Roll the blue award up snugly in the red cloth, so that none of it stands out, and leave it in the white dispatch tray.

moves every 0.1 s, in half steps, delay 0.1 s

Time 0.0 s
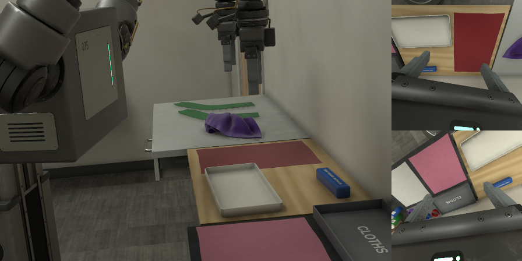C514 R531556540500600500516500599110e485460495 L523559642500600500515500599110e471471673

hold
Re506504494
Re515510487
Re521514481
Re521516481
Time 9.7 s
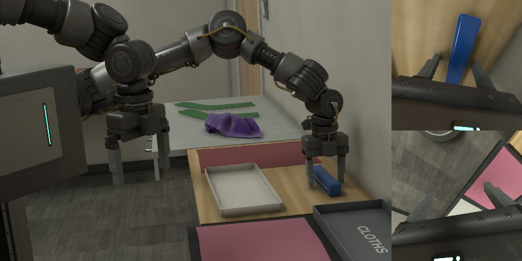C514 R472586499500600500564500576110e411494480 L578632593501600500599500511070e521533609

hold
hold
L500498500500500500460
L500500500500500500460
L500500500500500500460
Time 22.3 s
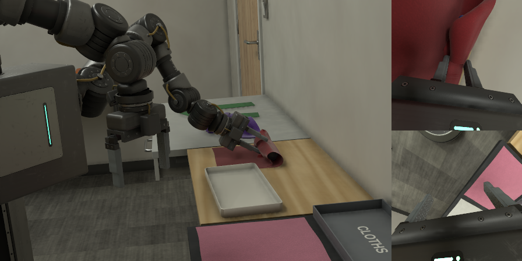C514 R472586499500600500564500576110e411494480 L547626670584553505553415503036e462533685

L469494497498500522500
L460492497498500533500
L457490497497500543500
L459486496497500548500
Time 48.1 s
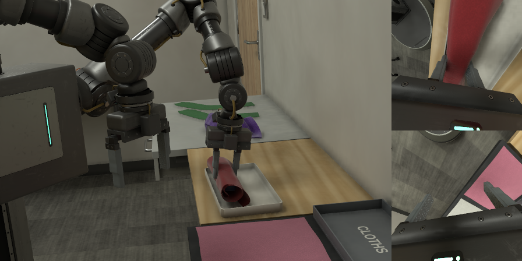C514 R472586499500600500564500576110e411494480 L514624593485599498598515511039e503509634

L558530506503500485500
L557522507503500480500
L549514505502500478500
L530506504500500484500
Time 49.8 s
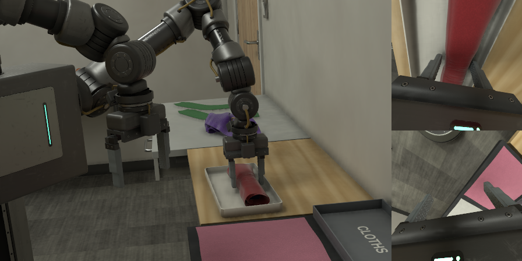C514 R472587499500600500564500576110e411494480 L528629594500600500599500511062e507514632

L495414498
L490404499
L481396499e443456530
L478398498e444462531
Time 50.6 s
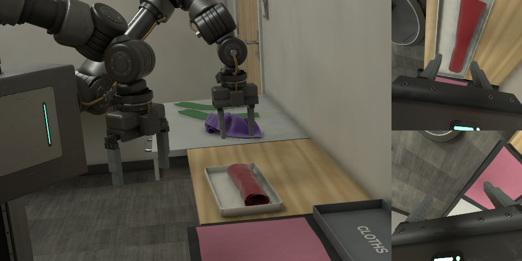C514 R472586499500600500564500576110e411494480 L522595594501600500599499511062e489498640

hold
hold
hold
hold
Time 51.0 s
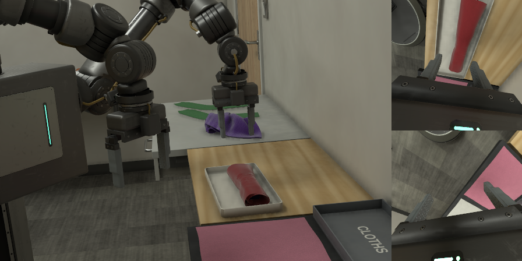C514 R472586499500600500564500576110e411494480 L522595594500600500599500511062e489498641

hold
hold
hold
hold
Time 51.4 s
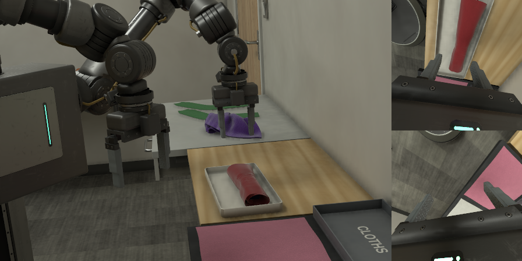C514 R472586499500600500564500576110e411494480 L523596594500600500599500511062e489498641

hold
hold
hold
hold
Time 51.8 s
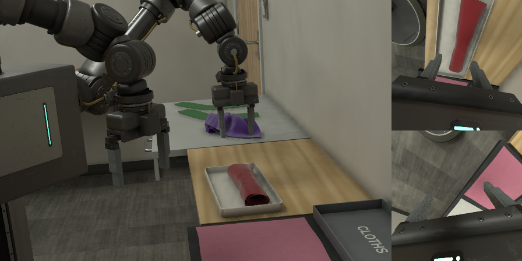C514 R472586499500600500564500576110e411494480 L522596594500600500599500511062e489498641

done
